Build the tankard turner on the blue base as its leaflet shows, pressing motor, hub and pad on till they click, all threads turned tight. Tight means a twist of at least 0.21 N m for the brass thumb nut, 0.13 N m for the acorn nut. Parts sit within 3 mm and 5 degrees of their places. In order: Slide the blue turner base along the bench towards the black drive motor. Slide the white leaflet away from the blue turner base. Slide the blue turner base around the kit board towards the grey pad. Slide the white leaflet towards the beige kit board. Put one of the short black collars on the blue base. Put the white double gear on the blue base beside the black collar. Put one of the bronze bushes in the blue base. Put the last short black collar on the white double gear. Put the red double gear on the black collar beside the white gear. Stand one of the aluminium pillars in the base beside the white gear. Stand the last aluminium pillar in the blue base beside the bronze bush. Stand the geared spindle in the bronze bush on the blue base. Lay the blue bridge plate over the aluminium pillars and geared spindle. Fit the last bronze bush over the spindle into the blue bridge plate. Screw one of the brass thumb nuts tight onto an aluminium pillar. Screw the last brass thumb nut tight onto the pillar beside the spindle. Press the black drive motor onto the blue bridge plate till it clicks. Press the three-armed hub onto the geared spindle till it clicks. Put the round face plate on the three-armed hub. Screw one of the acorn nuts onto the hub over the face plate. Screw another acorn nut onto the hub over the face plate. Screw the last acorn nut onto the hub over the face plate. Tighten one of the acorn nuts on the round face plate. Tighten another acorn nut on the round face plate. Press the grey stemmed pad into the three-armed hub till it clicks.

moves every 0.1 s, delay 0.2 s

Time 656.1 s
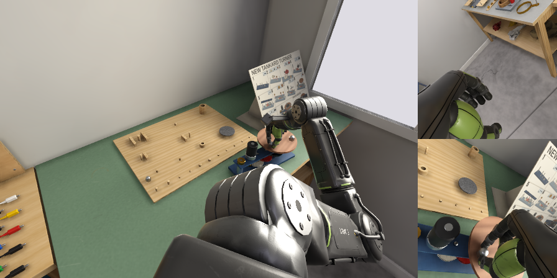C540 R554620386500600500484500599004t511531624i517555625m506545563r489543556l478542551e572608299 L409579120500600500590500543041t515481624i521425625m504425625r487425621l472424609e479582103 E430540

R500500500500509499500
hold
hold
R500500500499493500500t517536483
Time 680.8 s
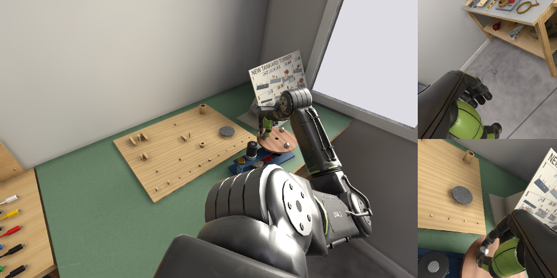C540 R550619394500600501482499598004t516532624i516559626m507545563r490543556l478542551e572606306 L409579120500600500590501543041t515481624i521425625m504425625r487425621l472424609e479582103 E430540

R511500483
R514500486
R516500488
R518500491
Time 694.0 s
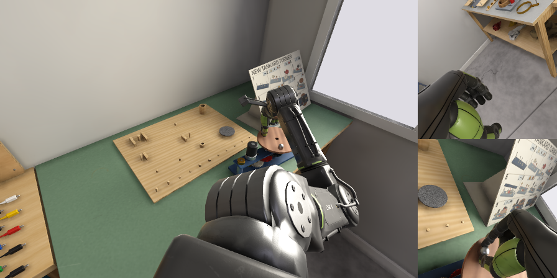C541 R551620402500600501521500598003t511533624i517558625m507545562r490543556l478542551e568605314 L409579120500600500590501543041t515481624i521425625m504425625r487425621l472424609e479582103 E430540

R500500499500506499500
R499500499500511500500
R499500499499508500500t515535483l500500499
hold
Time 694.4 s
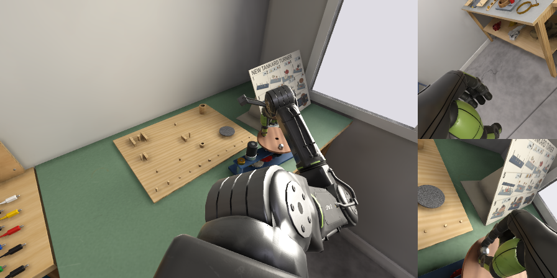C541 R551620402500600501529499596003t512533624i517558625m507545562r490543556l478542551e567606314 L409579120500600500590501543041t515481624i521425625m504425625r487425621l472424609e479582103 E430540

hold
R500500499500497500500t516533484i506469484
R500500499500493500500t516526489i504476489
R499500499499491499500t514521492i503480492
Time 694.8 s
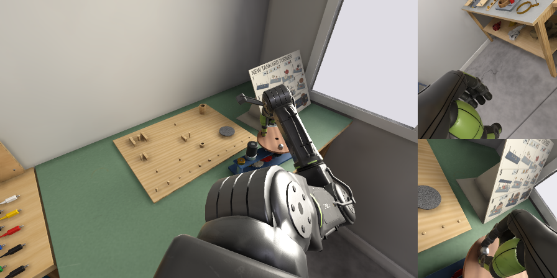C541 R551620402500600501529499596003t512533624i517558625m507545562r490543556l478542550e567606314 L409579120500600500590501543041t515481624i521425625m504425625r487425621l472424609e479582103 E430540

R499500499499491499500t510518494i503483494
R499500499500491500500t506515495i502485495
R499500500500491500500t503513496
R499500500500493500500t503511497i501486495
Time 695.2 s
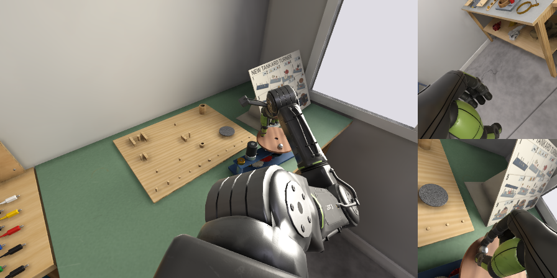C540 R551620402500600501516499599004t518533624i517559626m507545562r490543556l478542550e568605313 L409579120499600500590501543041t515481624i521425625m504425625r487425621l472424609e479582103 E430540

R500500500499495500500t502511497i501488496
Rt502510497
Ri501489496
R499500500500500500500
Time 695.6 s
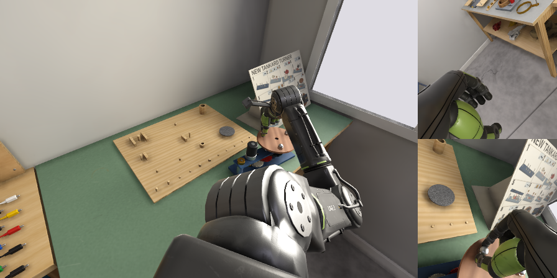C540 R551620402500600500507500600005t517532624i516559626m507545562r490543556l478542550e569605313 L409579120500600500590500543041t515481624i521425625m504425625r487425621l472424609e479582103 E430540

Rt502510498i502490497
Rt501507498i501492498
R499500500500497500500t500502499i500497499
R499500500500495500500t500499500i500501500
R499500500500494500500t500497500i499503500
R499500500500495500500t500495500i499505500
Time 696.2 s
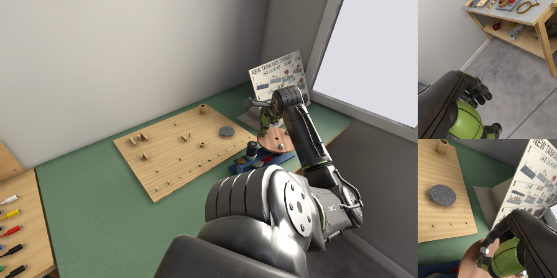C540 R551620402500600501503499600006t517531624i516560626m507545562r490543556l478542550e569605313 L409579120500600500590500543041t515481624i521425625m504425625r487425621l472424609e479582103 E430540

Rt499492500i499510499m500499505r500500503l500498504
Rt499496500i500510499m500499504r500499504l500499503
Rt499498500i500509499m500499508r500498507l501498506
R499498500t498500500i500503500m500500506r500499504l500499502
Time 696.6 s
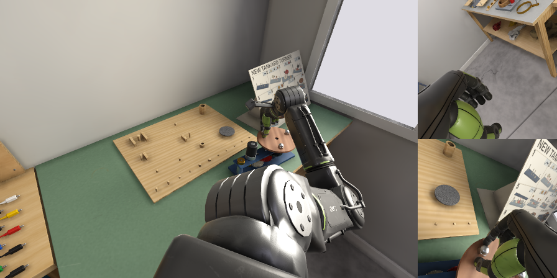C540 R551620402500600501499499600016t517525624i515569625m507544566r490542558l478540553e570604312 L409579120500600500590500543041t515481624i521425625m504425625r487425621l472424609e479582103 E430540

R499495500i500498501m500500506r500500504l501498503
R499492500m500500504r500500502l501499503
R499488500
R499486500r500500502l500500502
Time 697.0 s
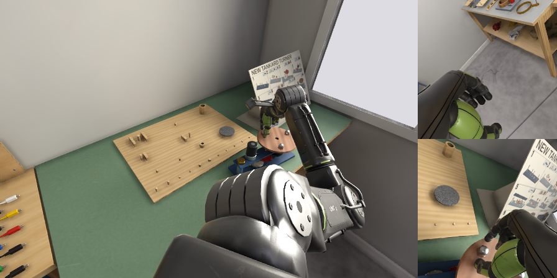C540 R551618402500600501499499600017t515525624i515570626m507543573r490541563l479539557e570604313 L409579120500600500590501543041t515481624i521425625m504425625r487425621l472424609e479582103 E430540

R499488501r500500502
R499491500
R499495500r500499501
hold
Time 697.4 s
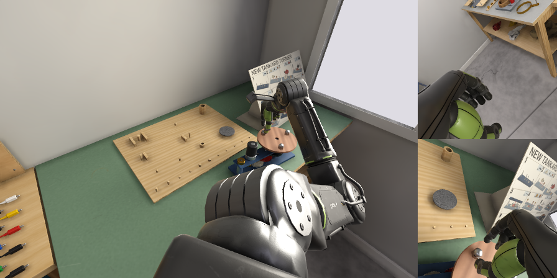C540 R551614402499600501499499600017t515525624i515569626m507543574r490541566l479539559e570602315 L409579120500600500590501543041t515481624i521425625m504425625r487425621l472424609e479582103 E430540

hold
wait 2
R499505501499496499500t500503499i500495499
R500509501499493499500t501508498i501491498m500500498r500500498l500501499
R500511501500493500500t500502499i500497499m499500500r499500500l500501500
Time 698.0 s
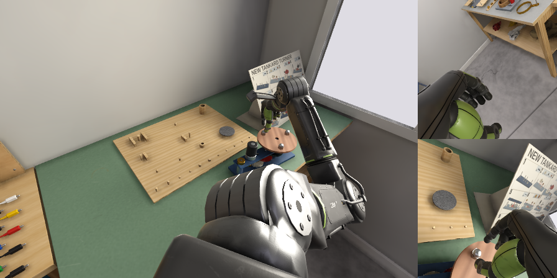C540 R551613402500600501498499600016t515525624i515569626m507543574r490540566l479539559e571602315 L409579120500600500590501543041t515481624i521425625m504425625r487425621l472424609e479582103 E430540

R500511501500495500500t501505499i501496499m500500499r500500498l500501499
R499509501t499497501i499504501m500501502r500500501l500500501
R499507500500499500500t500497501
hold
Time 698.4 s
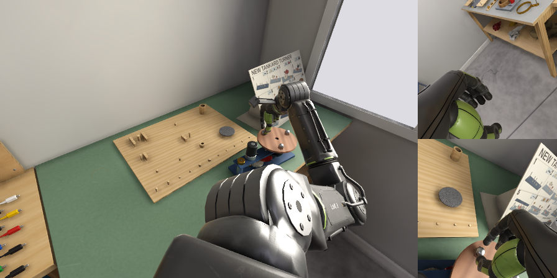C540 R551618402500600500490500599008t515530623i516563624m506543573r490540565l478540558e570603313 L409579120500600500590501543041t515481624i521425625m504425625r487425621l472424609e479582103 E430540

hold
hold
Rt500504500i500495500
hold
Rt500504500i501495500
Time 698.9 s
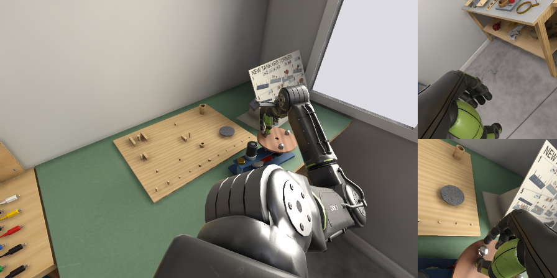C540 R551620402500600500489500599014t515527624i515567625m507544575r490540566l478539559e570603313 L409579120500600500590501543041t515481624i521425625m504425625r487425621l472424609e479582103 E430540

Rt500503500i501495500
Rt500503500i501495500
Rt500498500i500495500
Rt500502500i500496499
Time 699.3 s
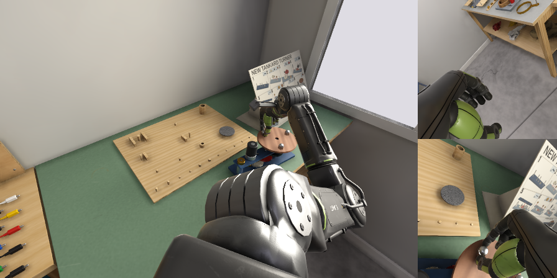C540 R551620402500600500489500599007t515530624i516561626m507544575r490540566l478539559e570603313 L409579120500600500590501543041t515481624i521425625m504425625r487425621l472424609e479582103 E430540

Rt500510497i501491496m500500497r500500498l501500499
Rt501517495i502486494r500500497l501500497
Rt502518494i503485494m500500497
Rm500500497r500500497
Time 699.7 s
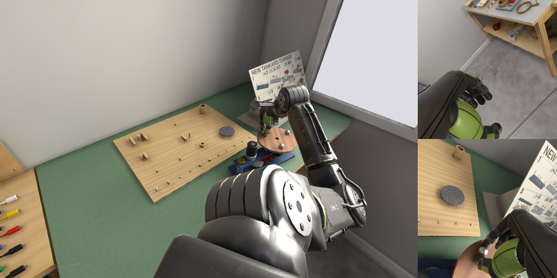C540 R551620402500600500489500599006t515531624i516559625m507544573r490540565l479539559e570603313 L409579120500600500590501543041t515481624i521425625m504425625r487425621l472424609e479582103 E430540

Rm500500497r500500497l501500498
Rt501516495m500500497l501501498
Rm500500497r500500497l500501498
Rm500500497l500500498
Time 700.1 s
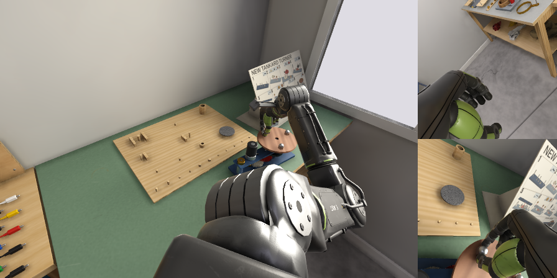C540 R551620402500600500489500599005t516532624i517559625m507544569r490540561l479540555e570603313 L409579120500600500590501543041t515481624i521425625m504425625r487425621l472424609e479582103 E430540

Rm500500497r500501497l500500498
hold
R499499501500504500500t503525490i504476489m500500497l500501499
R499499501500511500500t504533485i506468483r499501499l500501499
R498499500500515500500t504534484m500501498r499501499l500501499e499501501
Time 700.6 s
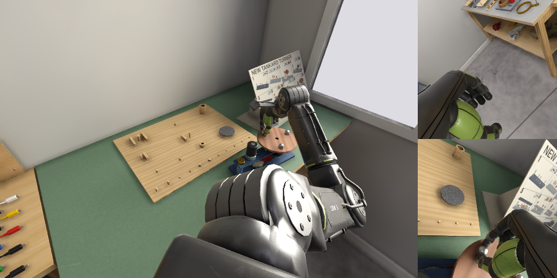C540 R551620402500600500490500599005t516532624i517558625m507544566r491541558l479540553e570603313 L408579120500600500590501543041t515481624i521425625m504425625r487425621l472424609e479582103 E430540

R498499500500516500500i507468483l500501499
R499499500500517500500t506534484r500501499
R499499500500517500500
R500499500500513499500
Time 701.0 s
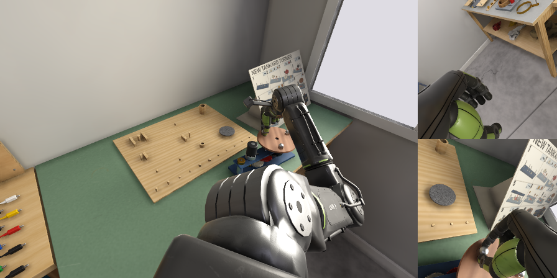C540 R551620402500600500512500599003t512533623i516558625m507545563r490542557l478541552e569604314 L409579120500600500590501543041t515481624i521425625m504425625r487425621l472424609e479582103 E430540

R500500500500507499500
Rt511533485r500501499
hold
hold
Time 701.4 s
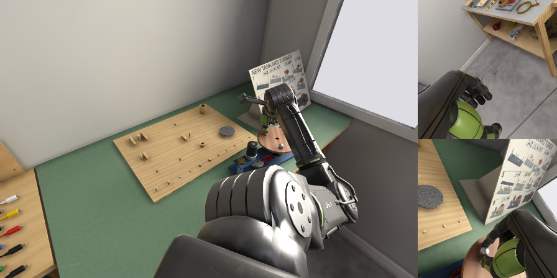C541 R551619402500600500527500596003t510534623i516558625m507545563r490542556l478542551e568605315 L409579120500600500590500543041t515481624i521425625m504425625r487425621l472424609e479582103 E430540

R499500500500504500500
R499500500500509500500
R499500500500510500500t512533484
R499500500500509500500
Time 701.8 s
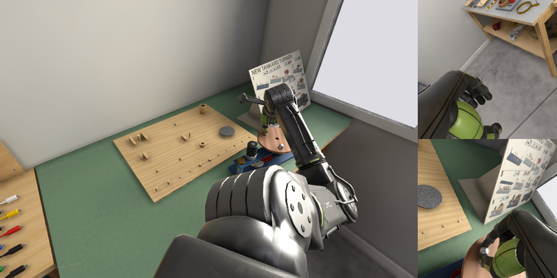C540 R551619402500600500531500595003t511534623i516558625m507545563r490543556l478542551e567605316 L409579120499600500590501543041t515481624i521425625m504425625r487425621l472424609e479582103 E430540

R499500500500506500500
hold
hold
R499500499500505500500
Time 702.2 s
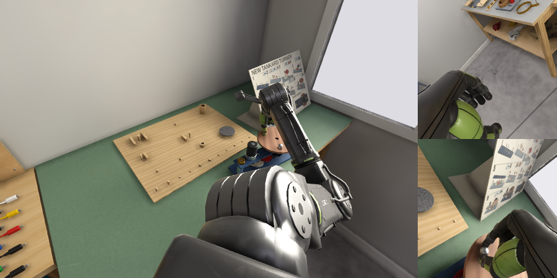C541 R551619402500600500541500591003t511534623i516558625m507545563r490543556l478542551e566605317 L409579120500600500590501543041t515481624i521425625m504425625r487425621l472424609e479582103 E430540

R499500499500509500500
R499500500500511500500
R499500500500510499500t513533484
R499499499500507499500
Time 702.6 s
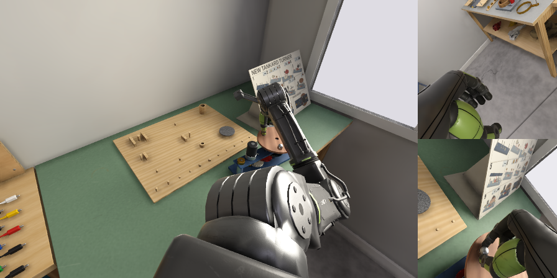C541 R551619402500600500549500587003t511534623i516558625m507545563r490543556l478542551e565606318 L409579120500600500590501543041t515481624i521425625m504425625r487425621l472424609e479582103 E430540

hold
hold
R499500500500505500500
R499500500500509500500t515533484
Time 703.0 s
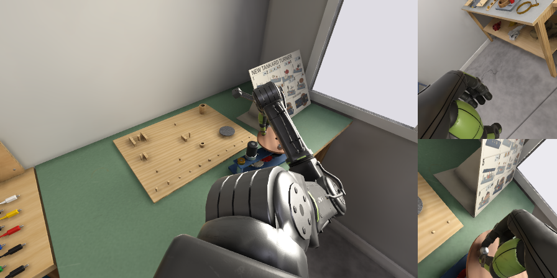C541 R551619402500600500556500583003t511534623i516558625m507545563r490543556l478542551e564606319 L409579120500600500590501543041t515481624i521425625m504425625r487425621l472424609e479582103 E430540

R499500499500507500500
hold
hold
hold
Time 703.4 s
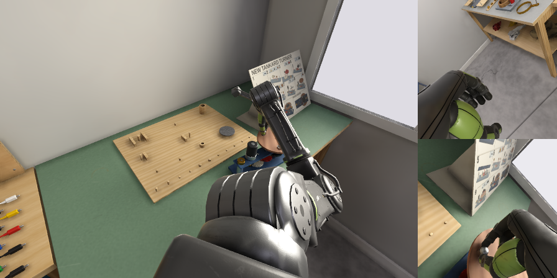C541 R551619402500600500562500578003t512534623i516558625m507545563r490543556l478542551e563606321 L409579120500600500590501543041t515481624i521425625m504425625r487425621l472424609e479582103 E430540

R499500499500496500500t515527488i505475488m500500499
R498500499500491500500t514521492i503481492l500500499e506498494
R498500499500488500500t512517494i502484494
R499500499500486500500t509514496i502487496
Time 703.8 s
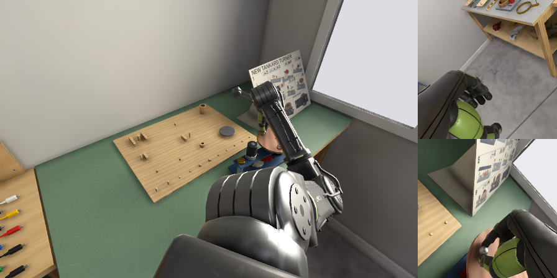C541 R551620402500600500557500582004t514533623i516559625m507545563r490543556l478542551e564605320 L409579120500600500590501543041t515481624i521425625m504425625r487425621l472424609e479582103 E430540

R499500500500486500500t506511497i502488496
R498500500500487500500t503509498i501489497
R498500500500489500500t501507498i501490497
R499500500500492500500i501491497
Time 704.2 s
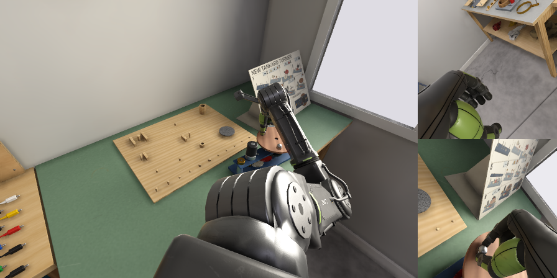C540 R551620402500600500540500592004t518533624i516560626m507545562r490543556l478542550e566605317 L409579120500600500590500543041t515481624i521425625m504425625r487425621l472424609e479582103 E430540

Rt501506498
R499500500500499500500
Rt500505499i501492498m500500501l500500501
hold
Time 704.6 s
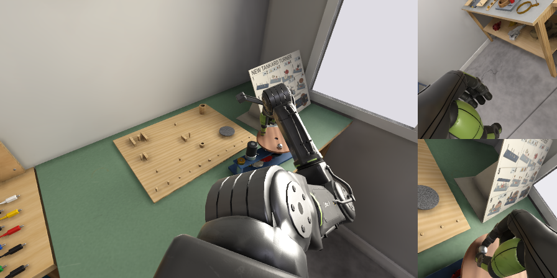C540 R551620402500600500533500594005t518533624i516560625m507545562r490543556l478542550e567605316 L409579120500600500590500543041t515481624i521425625m504425625r487425621l472424609e479582103 E430540

Rt500504499i501494498
R499500500500499499500t500502499i500498499l501500500
R499500500500498499500t500499500i500501500m500500499l500500499
R499500500500497500500t500497500i499503500
R499499501t500495500i499505500
